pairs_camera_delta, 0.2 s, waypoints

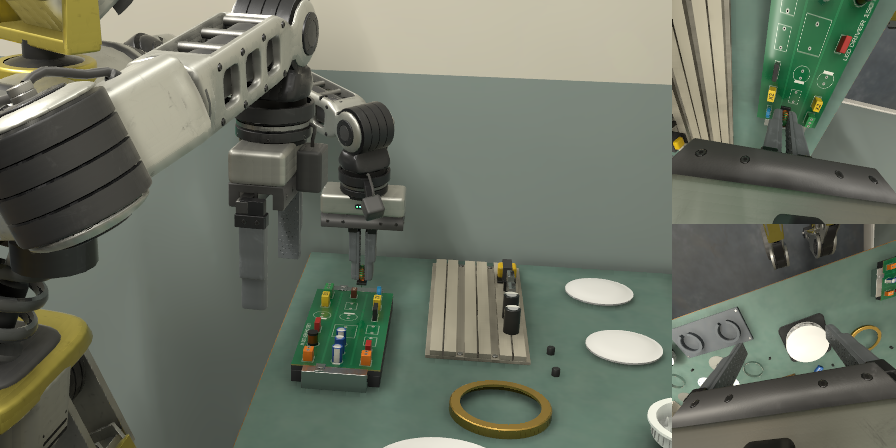R -55 39 915, -2 94 33, 20 -32 93, 110. L 37 63 1439, -1 90 43, -99 -6 11, 7. Base. Camera 1411, 2 -94 -33

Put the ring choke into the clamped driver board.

R: position x=+0 y=+0 z=+0 | L: position x=-14 y=+24 z=-3 rotation rx=-0.2 ry=-0.1 rz=+0.1 grip=-7 | base forward=+0 left=+0 turn_left=+0.0
